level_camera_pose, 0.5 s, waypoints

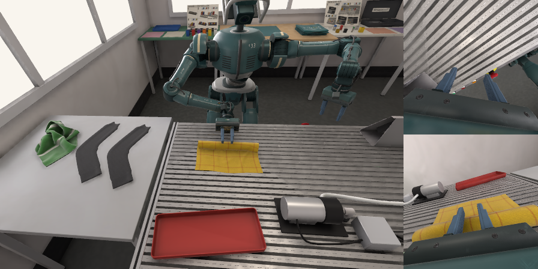R 94 590 620, -9 15 -98, -100 1 9, 30. L 571 531 709, 5 100 -7, -59 8 80, 62. Base. Camera 646, -2 66 75, 100 4 0
R523647405491515402400501509030 L643633427505600493441508580062 B500500500

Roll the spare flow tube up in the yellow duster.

R523647406491515402400501509030
